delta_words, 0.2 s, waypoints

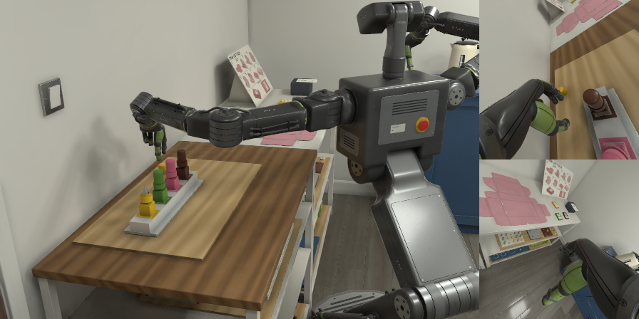R 612 394 1926, 0 100 0, -34 0 94, 96, tips 15 -12 123, 21 106 124, 4 106 125, -13 107 122, -28 104 102. L -280 577 1548, 1 100 1, 1 1 -100, 41, tips 15 -19 124, 24 -74 125, 6 -75 125, -10 -40 66, -22 -39 59. Base. Camera 707, -1 36 93, 100 3 0

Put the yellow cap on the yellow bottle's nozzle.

R right 0 tipaway 0 L left 7 down 22 away 53 ccw 3t500500500i500500500m500500500r500500500l500500500 B500500500
